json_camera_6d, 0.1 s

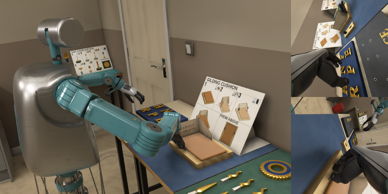R 164 228 1361, 55 73 41, -40 -20 90, 20, tips 16 20 124, 16 67 124, 7 43 71. L -53 28 1742, 38 64 67, -85 -4 52, 50, tips 15 -14 125, 21 -79 126, 4 -79 126. Base. Camera 1519, -11 -94 -32
{"right": {"position": [0.164, 0.228, 1.361], "rotation": [-0.734, 0.654, -0.182, -0.399, -0.199, 0.895], "gripper": 0.020, "thumb": [0.016, 0.020, 0.124], "index": [0.016, 0.067, 0.124], "middle": [0.007, 0.043, 0.071]}, "left": {"position": [-0.053, 0.028, 1.742], "rotation": [-0.361, 0.765, -0.534, -0.852, -0.038, 0.522], "gripper": 0.050, "thumb": [0.015, -0.014, 0.125], "index": [0.021, -0.079, 0.126], "middle": [0.004, -0.079, 0.126]}, "base": [0.000, 0.000, 0.000]}

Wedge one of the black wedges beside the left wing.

{"right": {"position": [0.158, 0.224, 1.360], "rotation": [-0.734, 0.654, -0.183, -0.402, -0.201, 0.893], "gripper": 0.030, "thumb": [0.015, 0.011, 0.125], "index": [0.015, 0.083, 0.126], "middle": [0.006, 0.043, 0.074]}, "left": {"position": [-0.053, 0.028, 1.743], "rotation": [-0.361, 0.764, -0.535, -0.852, -0.037, 0.522], "gripper": 0.050, "thumb": [0.015, -0.014, 0.125], "index": [0.021, -0.079, 0.126], "middle": [0.004, -0.078, 0.125]}, "base": [0.000, 0.000, 0.000]}
